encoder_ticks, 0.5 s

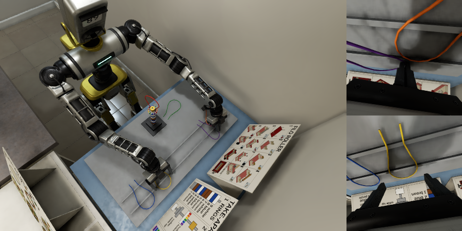R joints 54 3 -21 58 11 -80 17, 674 -161 67, 50 -1 -87, 2 100 0, 98. L joints 66 20 -48 36 53 -59 -4, 704 274 29, 49 -9 -87, 18 98 0, 3. Torso joints 461. Base. Camera 734 -232 984, -26 35 -90, 72 69 6
2662,2086,1809,2708,2171,1137,2242,98,2796,2281,1498,2452,2650,1379,2001,3,461,0,0,2048

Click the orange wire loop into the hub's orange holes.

2662,2086,1809,2709,2171,1137,2242,98,2796,2281,1498,2452,2650,1379,2001,75,461,0,0,2048
